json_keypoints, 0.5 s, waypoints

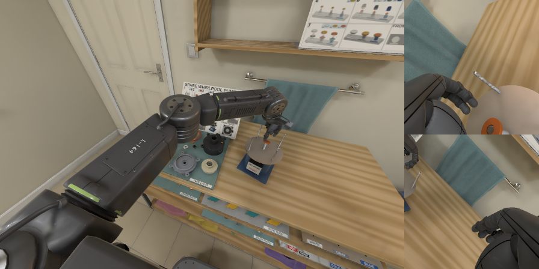R 419 -385 382, 0 0 -100, 100 0 0, 81, tips 13 -10 103, 18 89 104, 3 90 105, -11 90 102, -24 88 86. L 625 -119 218, -6 7 -100, -80 59 9, 46, tips 13 -10 105, 20 -69 105, 5 -68 105, -8 -34 55, -18 -33 50. Base. Head 18 42. Camera 133 23 608, 71 23 -67, 31 -95 0
{"right": {"points": [418.9, -385.1, 502.5, 368.4, -385.0, 382.6, 469.0, -384.9, 382.4], "thumb": [12.5, -10.3, 103.3], "index": [17.8, 89.0, 104.3], "middle": [3.3, 89.6, 105.3], "ring": [-10.6, 89.9, 102.2], "little": [-23.7, 87.8, 85.8]}, "left": {"points": [632.4, -128.2, 337.2, 598.8, -99.9, 220.9, 651.4, -138.6, 214.7], "thumb": [12.6, -10.2, 104.6], "index": [19.6, -68.7, 105.4], "middle": [5.0, -68.2, 105.0], "ring": [-8.4, -33.8, 55.4], "little": [-18.0, -33.1, 50.2]}, "base": [0.0, 0.0, 0.000], "head": [0.313, 0.731]}

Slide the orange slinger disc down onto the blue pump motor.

{"right": {"points": [419.0, -385.3, 502.3, 368.6, -385.3, 382.3, 469.2, -385.2, 382.3]}, "left": {"points": [636.6, -131.0, 334.1, 594.5, -102.7, 220.4, 650.7, -136.2, 210.5], "thumb": [12.7, -9.8, 104.2], "index": [19.5, -68.9, 105.4], "middle": [5.0, -68.4, 105.1], "ring": [-8.4, -33.9, 54.7], "little": [-17.8, -33.3, 49.7]}, "base": [0.0, -0.1, 0.000]}
